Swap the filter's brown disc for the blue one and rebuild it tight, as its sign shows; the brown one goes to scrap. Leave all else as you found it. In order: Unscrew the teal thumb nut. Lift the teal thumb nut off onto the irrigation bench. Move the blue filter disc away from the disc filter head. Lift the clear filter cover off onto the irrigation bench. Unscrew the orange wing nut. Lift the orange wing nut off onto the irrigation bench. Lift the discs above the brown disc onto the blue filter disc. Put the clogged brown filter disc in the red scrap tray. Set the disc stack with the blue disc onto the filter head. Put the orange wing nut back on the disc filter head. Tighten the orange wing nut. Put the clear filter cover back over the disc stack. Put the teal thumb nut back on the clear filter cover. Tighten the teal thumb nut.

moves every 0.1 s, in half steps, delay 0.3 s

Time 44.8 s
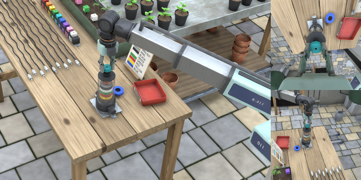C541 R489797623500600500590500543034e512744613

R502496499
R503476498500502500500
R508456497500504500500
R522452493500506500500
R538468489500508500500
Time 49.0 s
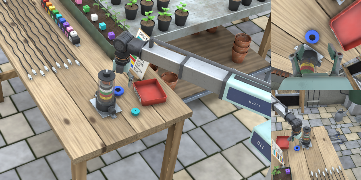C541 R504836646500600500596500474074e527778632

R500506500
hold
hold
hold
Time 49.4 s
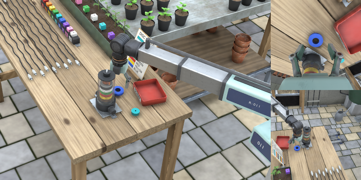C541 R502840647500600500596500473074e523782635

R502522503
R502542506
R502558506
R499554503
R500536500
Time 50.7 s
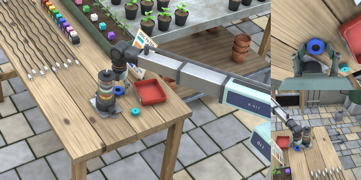C541 R502850648500600500596500473057e524791635

R500500500500500500490
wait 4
R498478501
R492456503
R471436507
R444432510
R406436509
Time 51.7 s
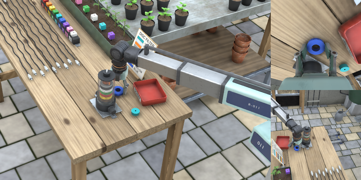C541 R502849648500600500596500473055e524790635

R380444502500498500500
R363456487
R358468469
R367480443
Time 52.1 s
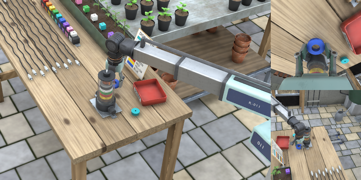C541 R495839649500600500596500472055e516781637

R379490417
R403500392
R425510375
R455522362
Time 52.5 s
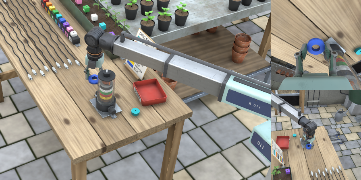C541 R475833647501600500596500473055e494776634

R478532357500498500500
R502546360
R517556372
R521562405
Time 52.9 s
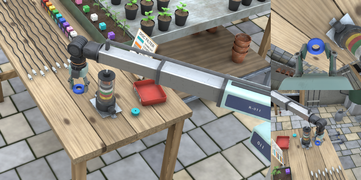C541 R458833626500600500596500473055e481776617

R519560437
R511554469498500501500
R506542487
R501526497
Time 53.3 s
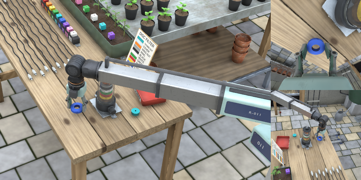C541 R459842605501600501597500474055e483784598

hold
R500504500
R500502500500500500517
hold
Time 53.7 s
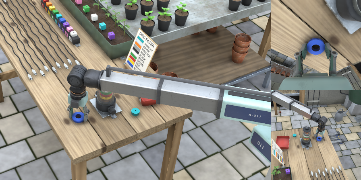C541 R461849601500600500597500474055e485791594

hold
hold
hold
hold
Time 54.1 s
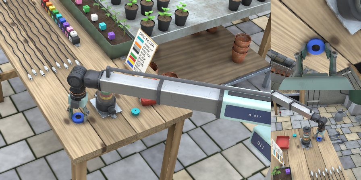C541 R461850601500600500597500474059e485791594

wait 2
R500472500
R501442502
R510400508500508500500
R522374515500516500493
R539358527500530500500
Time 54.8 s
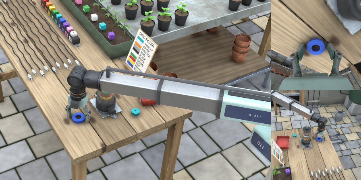C541 R461849601500600500597500474072e485791594

R556356538500542500487
R572364551500554500500
R582372559500566500495
R589384566500574500500
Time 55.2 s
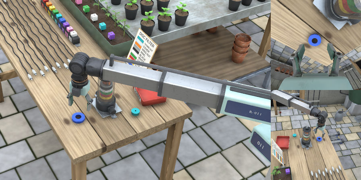C541 R463831603500600500594500467066e488774596

R589394571500576500500
R582414566500566500500
R566436557500552500500
R544474538499532498500
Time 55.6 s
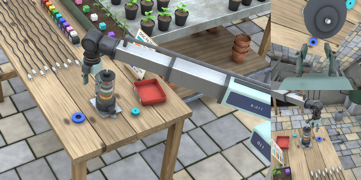C541 R476809612500600500578500437054e500755604

R524508522499518498500
R511532510
R502538503502502499460
R500526500502500499460
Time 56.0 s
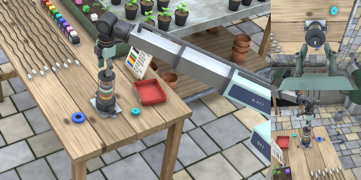C541 R488797622499600500553500415054e511744612

R499514498500500500460
R500506500500500500500
R500502500500500500460
hold
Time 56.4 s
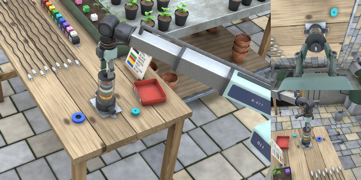C541 R489801623500600500550500413054e512749613

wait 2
R500482500
R500460500
R500430500
R500410500
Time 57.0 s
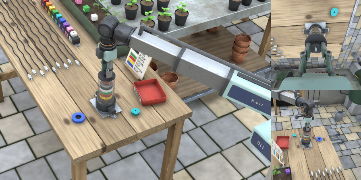C541 R489802623500600500550500413031e512749613

R500390500
R500376500
R500364500500504500500
R498362501500512500500
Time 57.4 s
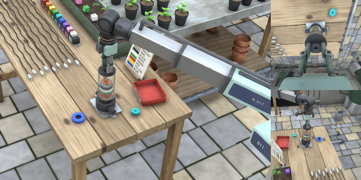C541 R489794623500600500550500413031e512741613

R490366507500522500500
R479380516500530500500
R466412525500532500500
R455448534500532500500
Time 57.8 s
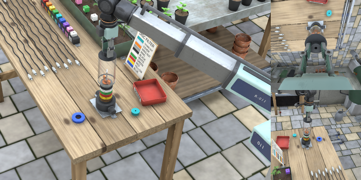C541 R489772623500600500548500412031e511723614

R441494541500536500500
R429532549500542500500
R421572554500552500500
R417600556501560502500
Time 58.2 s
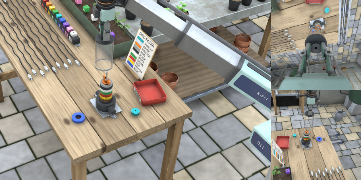C541 R484756626500600500532500405031e506708617

R421620552501566502500
R427630545501568502500
R436636537500566500500
R443640533500562500500
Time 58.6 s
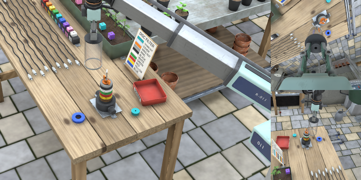C541 R474763633501600500510500401031e494715625

R450640526500558500500
R460636519500552500500
R473616513501540502500
R486592507501528502500
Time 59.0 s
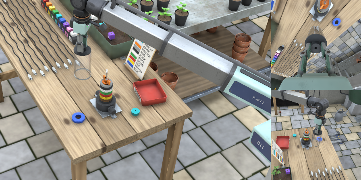C541 R461787641501600500468500405031e483735631

R492564503
R498546501500508500500
hold
R500512500
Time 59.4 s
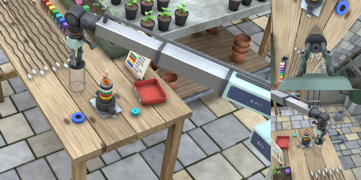C541 R455808644500600500445501416031e478753634

hold
R500500500500500500522
hold
hold
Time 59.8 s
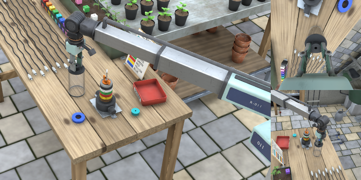C541 R455814644500600500442500418031e478759634

hold
hold
hold
R502480499
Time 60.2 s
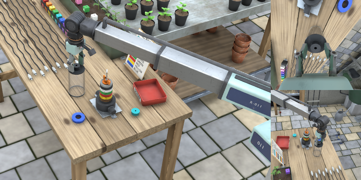C541 R455814644500600500442500418054e477759634

R505460497
R522440490500504500500
R545436480500510500497
R578436466500524500500
R603442449500540500493
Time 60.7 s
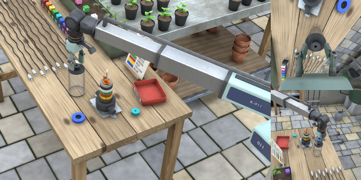C541 R455810644500600500442500418054e478756634

R621454433500560500500
R624468423500576500500
R613488421500580500500
R595504426500574500500
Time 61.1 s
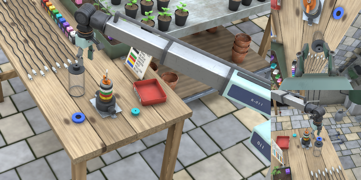C541 R468800638500600501431500428047e488747629

R563524447498554501500
R536542467497534499500
R515560486499516498500
R504568495
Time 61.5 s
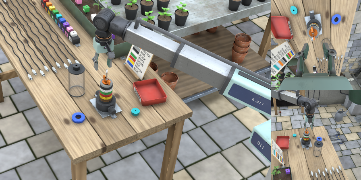C541 R486798626500600501407500464047e507745617

R501564497500502500500
R500550500500500500460
R500530500500500500460
R500514500500500500460
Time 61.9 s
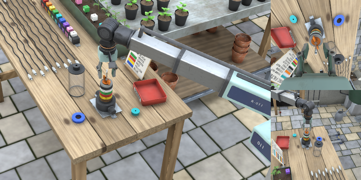C541 R489807623500600500403500474047e512752613

R500504500500500500463
hold
hold
hold
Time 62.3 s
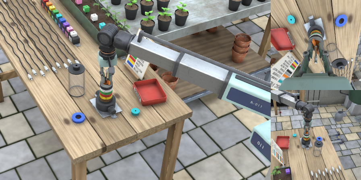C541 R489812623500600500403500474018e512758613

hold
R500502500500480500500
R500500500500456500500
R500500500500418500500
R500500500500388500500
R500500500500366500500
R500500500500358500500
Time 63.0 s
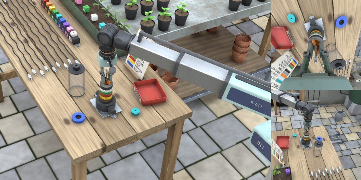C541 R489812623500600500406500466018e512758613

R500498500500354500500
R500498500500354500500
R500498500500354500500
R500498500500356500500
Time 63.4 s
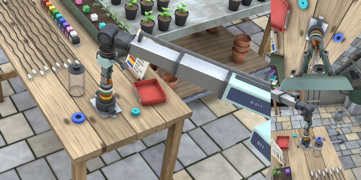C541 R489812623500600500448500414018e512758613

R500498500500356500500
R500498500500354500500
R500496500500354500500
R500496500500354500500
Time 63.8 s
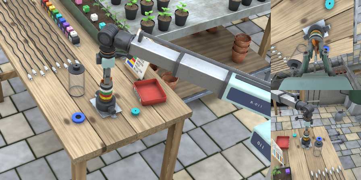C541 R489812623500600500518500402018e512758613

R500496500502356499500
R500496500502354499500
R500496500502354499500
R500496500500354500500
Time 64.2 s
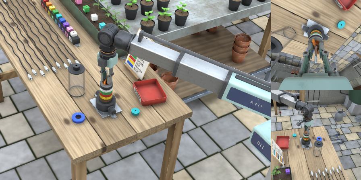C541 R489812623500600500590500456018e512758613

R500494500500356500500
R500494500500362500500
R500494500500400500500
R500494500500444500500
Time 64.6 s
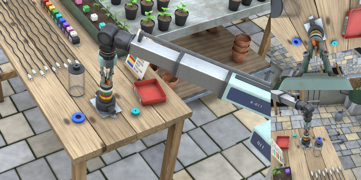C541 R489812623500600500593500536018e512757613

hold
hold
hold
hold
